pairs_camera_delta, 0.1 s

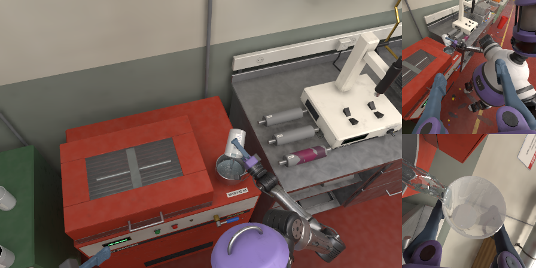R 148 49 1346, -62 -74 26, -5 -29 -96, 80. L -179 290 672, 69 -18 70, 72 26 -64, 100. Camera 1314, 2 -56 -83

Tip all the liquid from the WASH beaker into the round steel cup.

R: position x=+0 y=-1 z=-9 rotation rx=+4.6 ry=+0.9 rz=-0.5 grip=-5 | L: position x=+0 y=+0 z=+0
